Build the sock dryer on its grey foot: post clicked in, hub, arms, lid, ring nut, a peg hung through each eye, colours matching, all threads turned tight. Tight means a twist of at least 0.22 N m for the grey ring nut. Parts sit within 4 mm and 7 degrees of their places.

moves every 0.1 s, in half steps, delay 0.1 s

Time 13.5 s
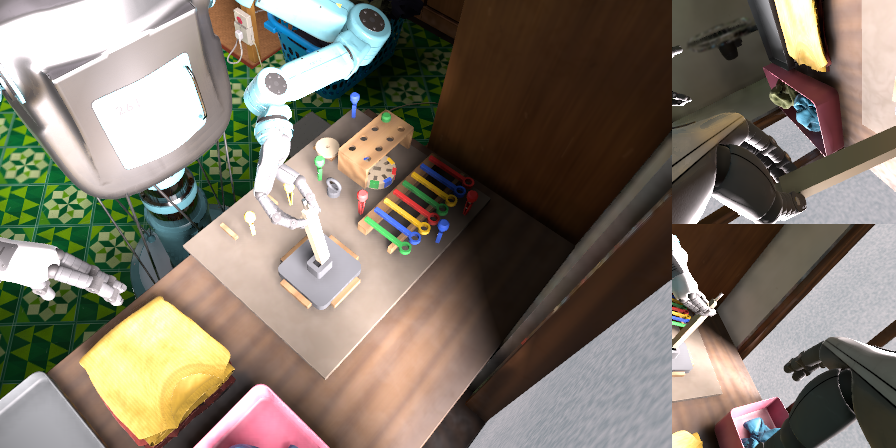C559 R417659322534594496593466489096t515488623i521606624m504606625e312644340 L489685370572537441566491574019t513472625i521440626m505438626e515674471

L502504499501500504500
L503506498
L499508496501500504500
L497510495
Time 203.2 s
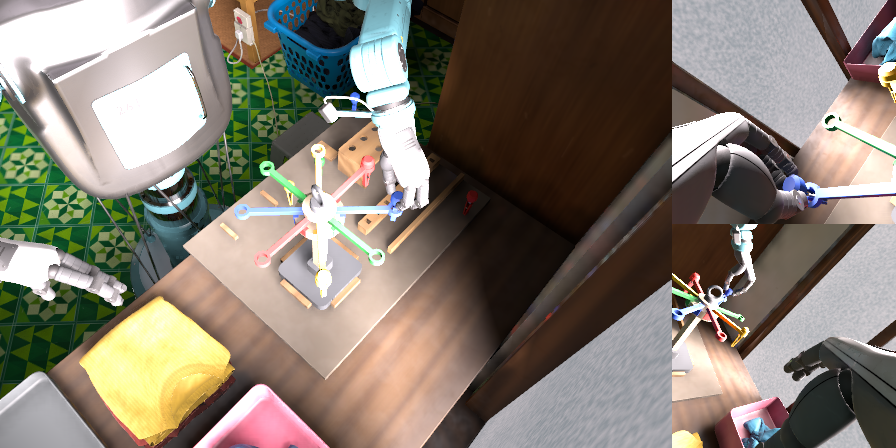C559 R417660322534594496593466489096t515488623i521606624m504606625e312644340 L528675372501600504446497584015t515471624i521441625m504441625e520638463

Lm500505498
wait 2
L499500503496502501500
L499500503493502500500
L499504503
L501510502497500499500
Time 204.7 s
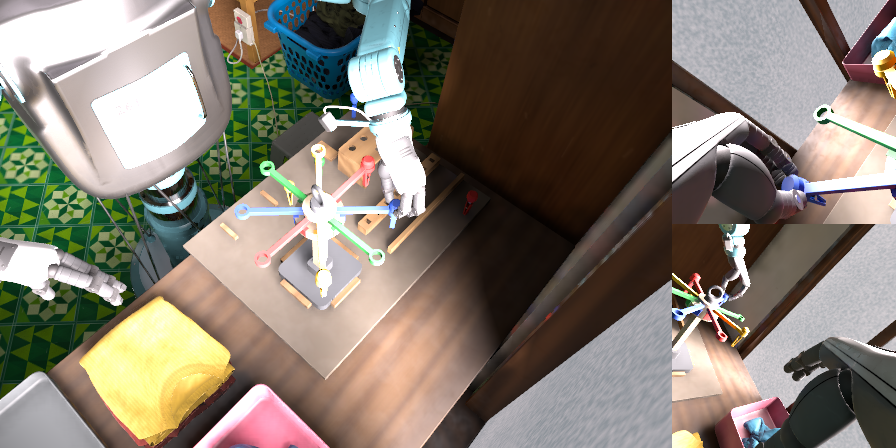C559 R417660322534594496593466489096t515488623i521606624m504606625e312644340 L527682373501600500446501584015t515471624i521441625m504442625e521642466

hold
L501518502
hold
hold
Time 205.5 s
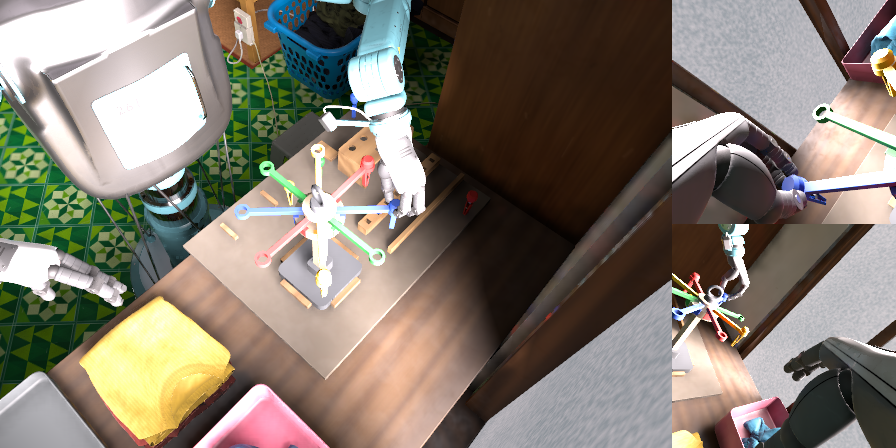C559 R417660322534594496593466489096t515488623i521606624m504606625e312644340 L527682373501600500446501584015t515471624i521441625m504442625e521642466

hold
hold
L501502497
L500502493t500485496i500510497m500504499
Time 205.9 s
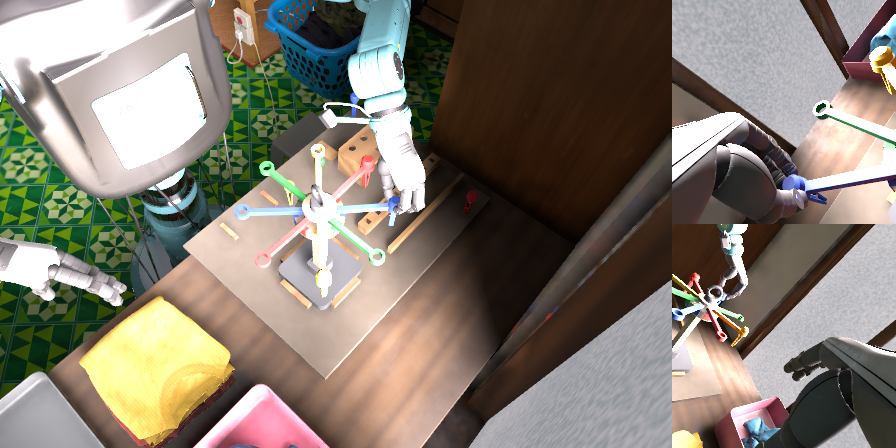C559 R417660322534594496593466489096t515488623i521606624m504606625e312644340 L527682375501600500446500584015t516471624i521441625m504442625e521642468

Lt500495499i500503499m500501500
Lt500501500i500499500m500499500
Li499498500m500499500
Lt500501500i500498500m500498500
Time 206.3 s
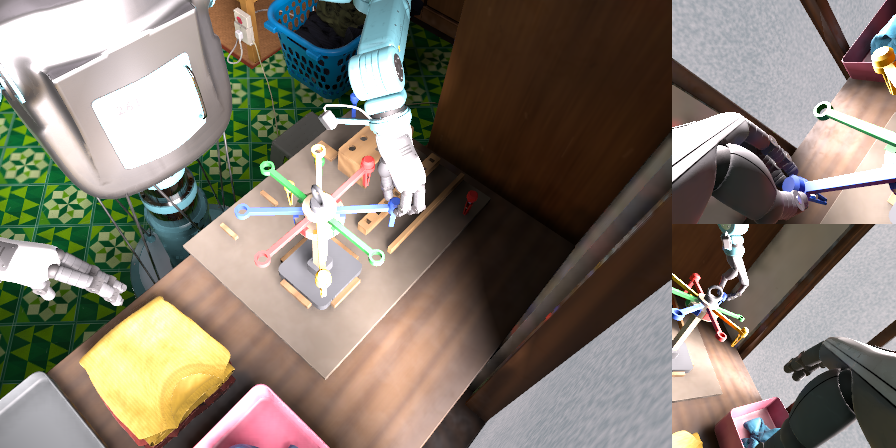C559 R417660322534594496593466489096t515488623i521606624m504606625e312644340 L527682374501600500446500584018t516473625i521439625m504441625e521642467

Lt500502500i500498500m500497500
Lt500505500i500493500m500492500
Lt500506500i500492500m500491500
Lt500503500
Lt500499500
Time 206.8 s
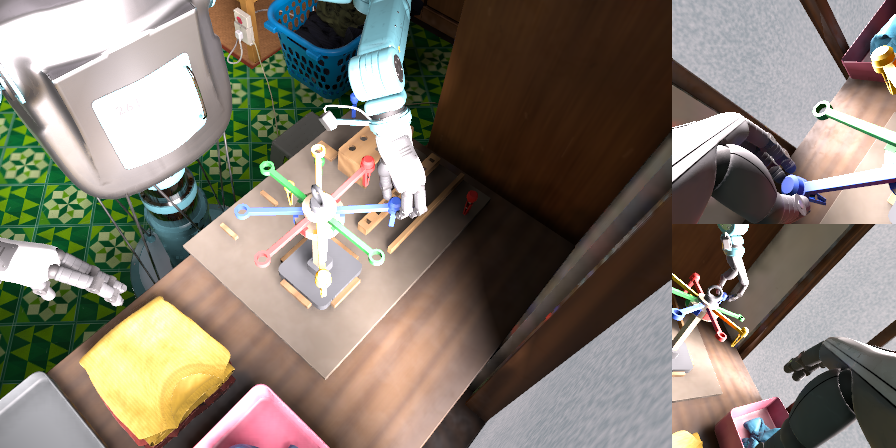C559 R417660322534594496593466489096t515488623i521606624m504606625e312644340 L527682374501600500446500584029t515478625i521433625m504433625e521642467

L500498500t500499500i500498500m501498500
L500486500t500501500i500497500m501497500e500486500
L499472503500502500500i500497500m500497500
L494462513500510500500
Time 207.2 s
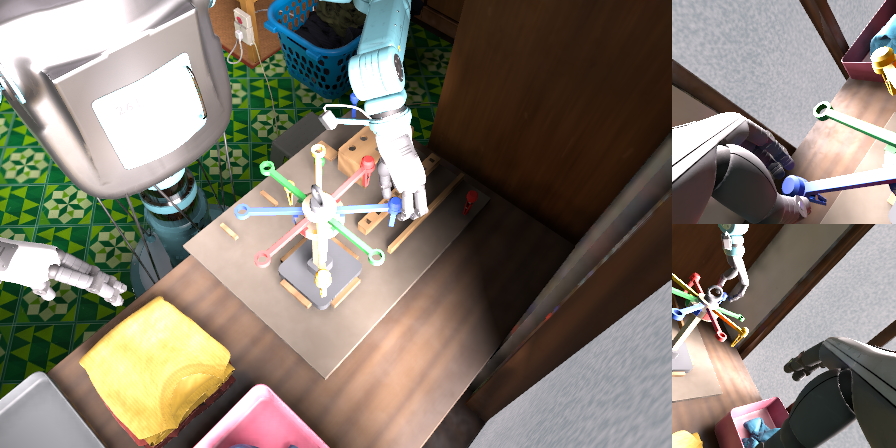C559 R417660322534594496593466489096t515488623i521606624m504606625e312644340 L527681374501600500446500584034t515478625i521429625m504429625e521641467

L486460529500520500500
L472474555500536500500
L457492577501552502500
L442502594501570502500
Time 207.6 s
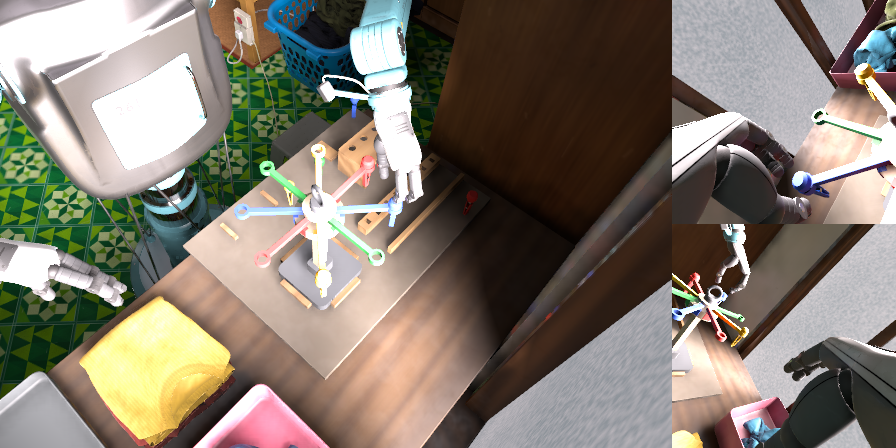C559 R417660322534594496593466489096t515488623i521606624m504606625e312644340 L524673380501600500459500591037t515479625i521427626m504427626e522639474

L431502602499584503500
L421500601499590503500
L413502594501592502500e491508566
L406514582501586502500e492506542
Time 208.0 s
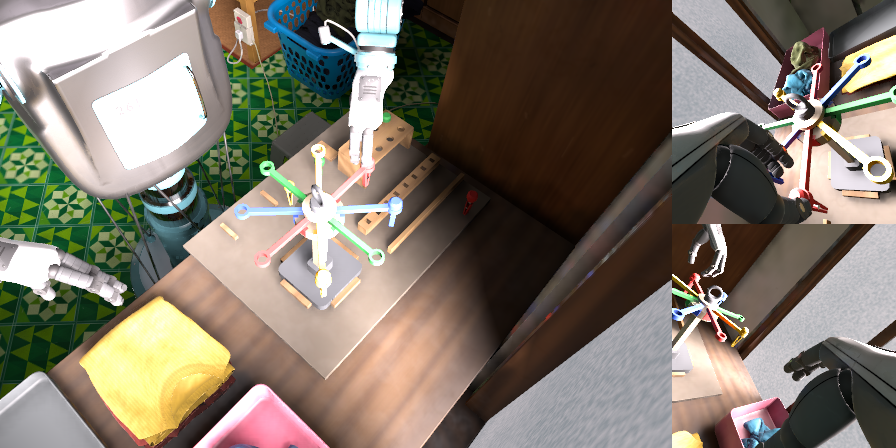C559 R417660322534594496593466489096t515488623i521606624m504606625e312644340 L510674400501600499515501599037t515479625i521427626m504427626e522642493

L401532571501576502500e493512529
L406562551502554503500e496520515
L416590529502530503500
L433612511501512502500
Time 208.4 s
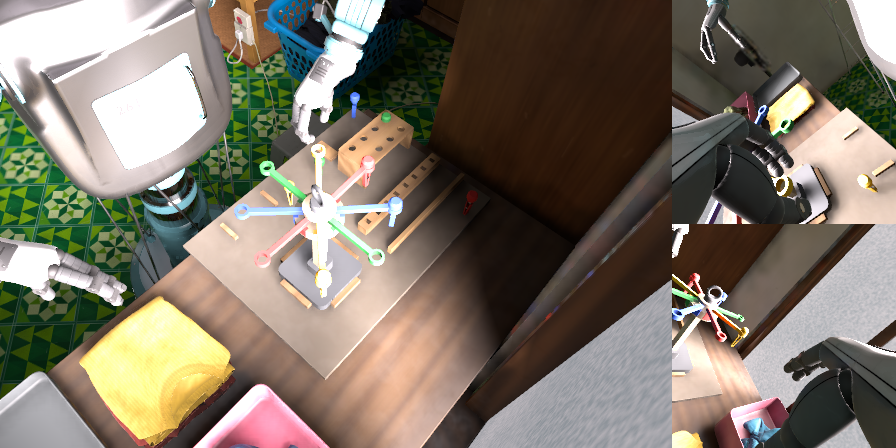C559 R417659322534594496593466489096t515488623i521606624m504606625e312644340 L490680415500600499563500578037t515479625i521427626m504427626e520645501

L450618500
L465614494
L478600493
L489574495
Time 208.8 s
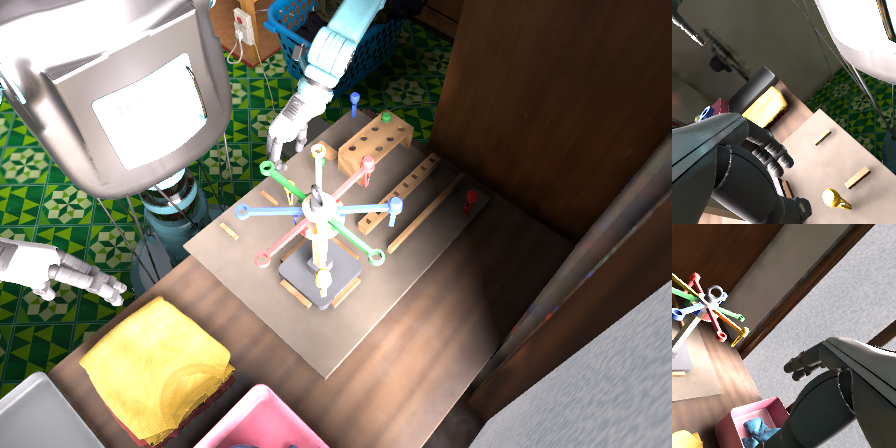C559 R417660322534594496593466489096t515488623i521606624m504606625e312644340 L479704416500600500567500574037t515479625i521427626m504427626e520654499

L496546498
L499520498
L500506500500502500500
hold
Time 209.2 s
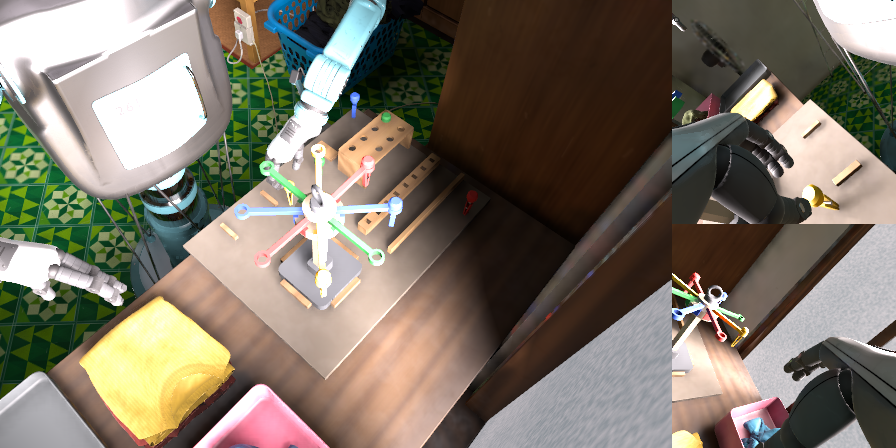C559 R417660322534594496593466489096t515488623i521606624m504606625e312644340 L477715415499600500567500574037t515479625i521427626m504427626e519659498

L500500500500500500500
hold
hold
L500510500
L500522500
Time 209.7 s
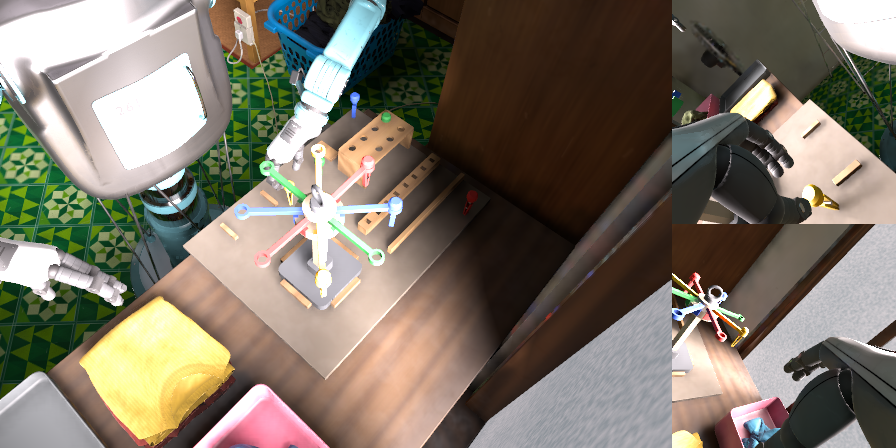C559 R417660322534594496593466489096t515488623i521606624m504606625e312644340 L477716415499600500567500574037t515479625i521427626m504427626e519659498

L500534500e499506496
L500540500
L499534498499498498500
L500524500t500496500i500503500m500503500
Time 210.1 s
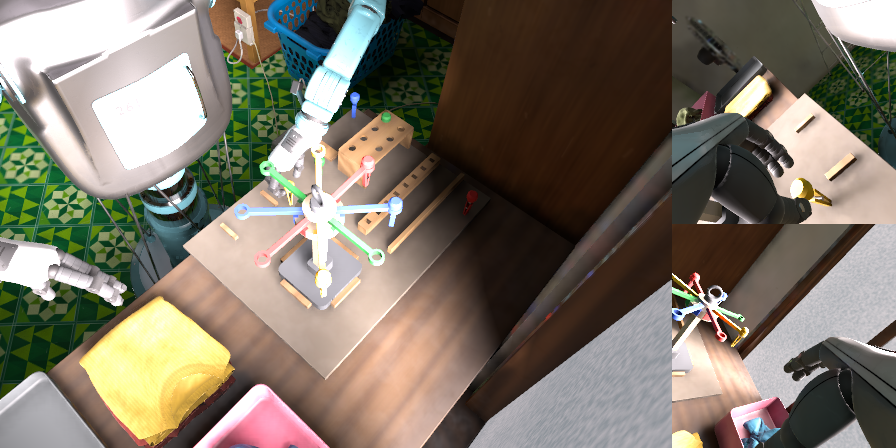C559 R417660322534594496593466489096t515488623i521606624m504606625e312644340 L477723415499600500567500574037t515479625i521427626m504427626e519660497

L500512500t500494500i500505500m500506500
Lt500494500i500505500
Lt500495500i500506500m500506500
Lt500495500i500506500m500506500
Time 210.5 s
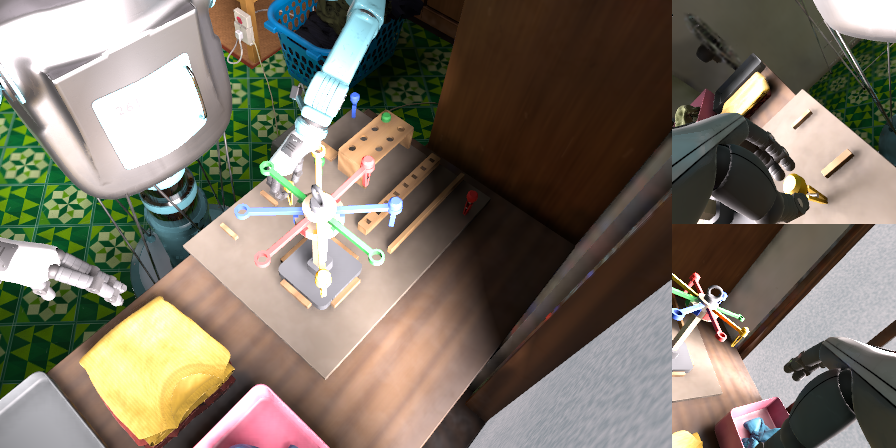C559 R417660322534594496593466489096t515488623i521606624m504606625e312644340 L477725415500600500567500574026t515473625i521432626m504433626e519662497

Lt500495500i500506500m500506500
Lt500495500i500506500m500506500
Lt500501500i500501500m500506500
Lt500497499i500503499m500501499
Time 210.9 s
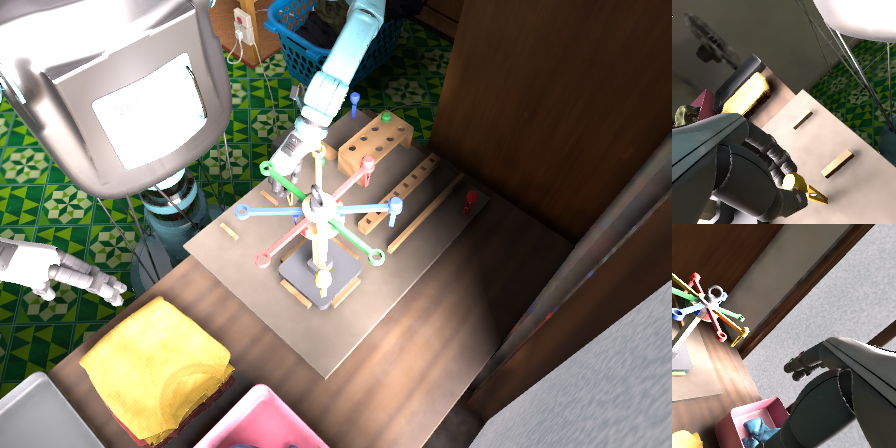C559 R417660322534594496593466489096t515488623i521606624m504606625e312644340 L477725415500600500567500574017t515471625i521437626m504440626e519662497

Lt501488497i500507498m500502499
Lt501481494i499511496m501503497
Lt501480494i499512496m501505498
Li499513496m500506498
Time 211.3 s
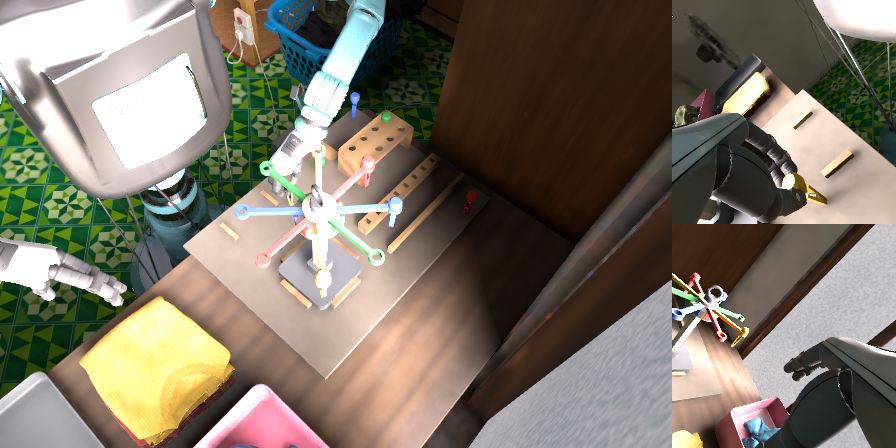C559 R417660322534594496593466489096t515488623i521606624m504606625e312644340 L477725415500600500567500574015t515469624i521438626m504440625e519662497

Lt502481494m500506498
L500498500i499514495
L500486500t502480493m501506497
L500470500
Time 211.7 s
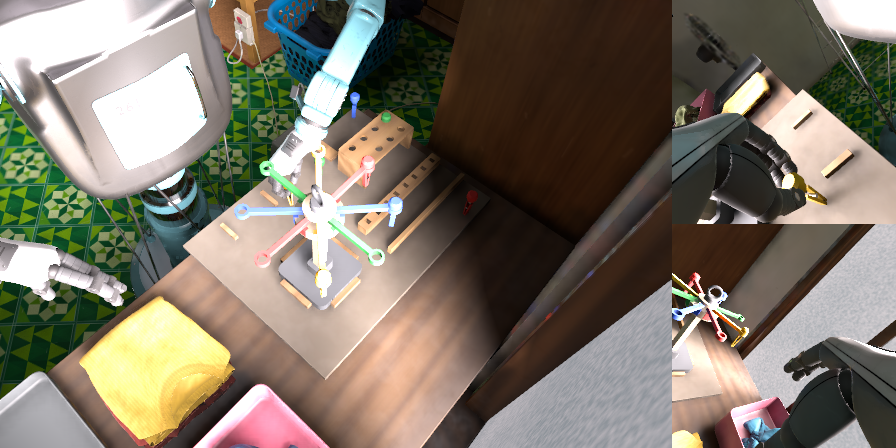C559 R417660322534594496593466489096t515488623i521606624m504606625e312644340 L477725415500600500567500574015t515469625i521438626m504440626e519662497

L503444498t503479493
L508416497i499514495
L509392496
L508380497
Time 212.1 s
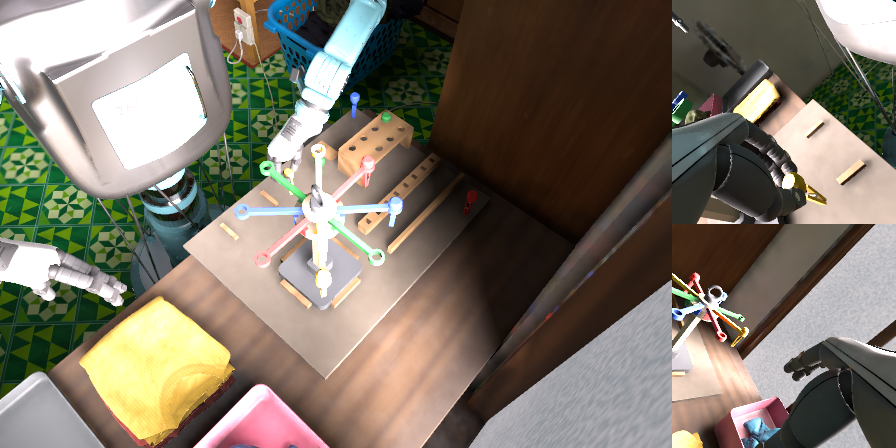C559 R417660322534594496593466489096t515488623i521606624m504606625e312644340 L478711414500600499567500575015t515469625i521438626m504440625e519657498

L510374493e508450494
L515372490e507446486
L523374484
L530378480
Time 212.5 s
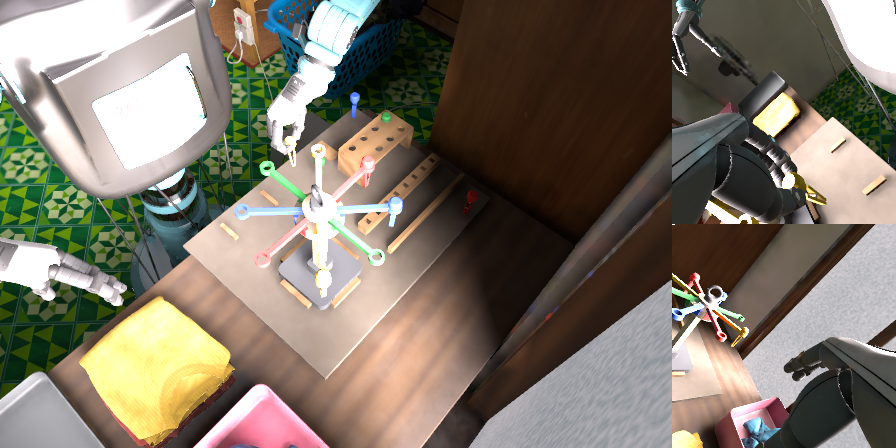C559 R417659322534594496593466489096t515488623i521606624m504606625e312644340 L481684413500600499567500575015t515469625i521438626m504440625e521647497

L539386476
L544398473
L544424473
L537450476
